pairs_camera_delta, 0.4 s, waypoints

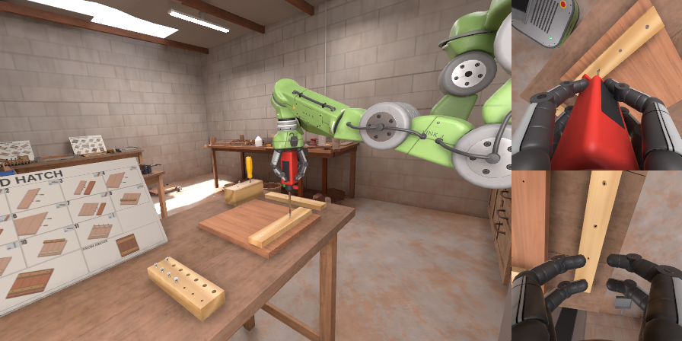R 175 32 1010, 5 98 21, 46 -21 86, 24, tips 18 -20 130, 18 20 131, -18 20 131, -18 -20 131. L 109 20 751, 8 97 23, -99 10 -6, 18, tips 20 16 144, 18 -18 145, -18 -17 145, -18 18 145. Base. Camera 364, -6 -98 -21

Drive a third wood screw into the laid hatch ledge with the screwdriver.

R: position x=-2 y=+1 z=+1 rotation rx=+0.0 ry=+0.0 rz=-0.1 grip=+1 thumb thumb_x=+0 thumb_y=+0 thumb_z=+1 index index_x=+0 index_y=+1 index_z=+0 middle middle_x=+0 middle_y=+0 middle_z=+0 ring ring_x=+0 ring_y=+0 ring_z=+0 | L: position x=+0 y=+15 z=+2 rotation rx=-0.7 ry=+0.5 rz=-0.1 grip=-15 thumb thumb_x=-3 thumb_y=-30 thumb_z=-17 index index_x=-1 index_y=+44 index_z=-28 middle middle_x=-1 middle_y=+43 middle_z=-29 ring ring_x=-1 ring_y=-42 ring_z=-27 | base forward=+0 left=+0 turn_left=+0.0
